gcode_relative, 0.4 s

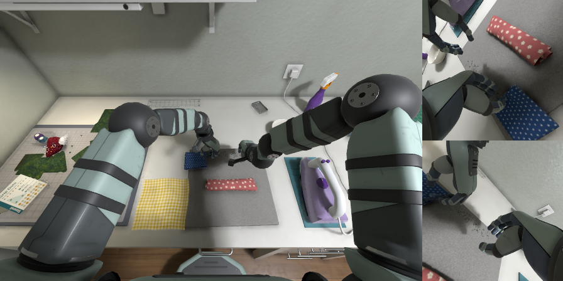R 526 -125 205, 9 9 -99, 100 -1 8, 30, tips 13 18 104, 18 61 105, 3 61 105, -10 61 102. L 547 18 174, -4 39 -92, -8 92 39, 24, tips 12 -21 104, 17 -58 105, 4 -58 105, -11 -58 102. Base. Head 0 52. Camera 131 -1 816, 61 0 -79, 0 -100 0

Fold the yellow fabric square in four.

T1 G91 G1 X0.0 Y0.0 Z0.0 A0.0 B0.0 C0.0 S30.6
T2 G91 G1 X-0.3 Y-0.3 Z16.4 A-7.8 B-0.8 C0.0 S24.4
